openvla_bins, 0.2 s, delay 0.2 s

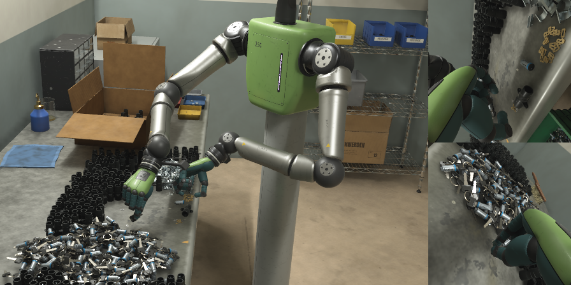R -233 219 1691, -23 95 21, -27 14 -95, 0, tips 15 41 125, 16 53 126, 7 44 67, -10 41 59, -22 41 54. L -81 176 1774, -16 94 -30, 98 11 -16, 19, tips 17 -23 106, 17 -71 108, 6 -44 74, -10 -40 66, -21 -39 60. Camera 865, 4 -93 -36

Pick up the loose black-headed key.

128 128 128 128 128 128 0 128 128 128 128 128 128 128 128 128 128 128 128 128 128 128 128 128 128 128 128 128 52 128 128 128 128 128 128 128 128 128 128 128 128 128 128 128
